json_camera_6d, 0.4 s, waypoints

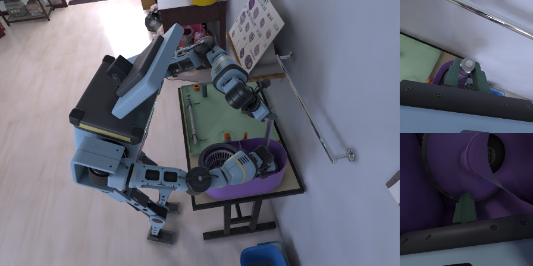R 294 210 1295, 15 53 83, 98 -22 -4, 0. L 279 -74 1043, 71 25 65, 32 72 -62, 24. Base. Camera 1959, -7 -63 -77
{"right": {"position": [0.294, 0.210, 1.295], "rotation": [-0.161, -0.816, 0.554, 0.975, -0.218, -0.037], "gripper": 0.000}, "left": {"position": [0.279, -0.074, 1.043], "rotation": [0.623, -0.651, -0.434, 0.320, 0.717, -0.619], "gripper": 0.024}, "base": [0.000, 0.000, 0.000]}

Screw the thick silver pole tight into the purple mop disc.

{"right": {"position": [0.294, 0.211, 1.296], "rotation": [-0.162, -0.816, 0.555, 0.975, -0.217, -0.035], "gripper": 0.000}, "left": {"position": [0.280, -0.074, 1.044], "rotation": [0.596, -0.247, -0.764, -0.421, 0.714, -0.560], "gripper": 0.000}, "base": [0.000, 0.000, 0.000]}
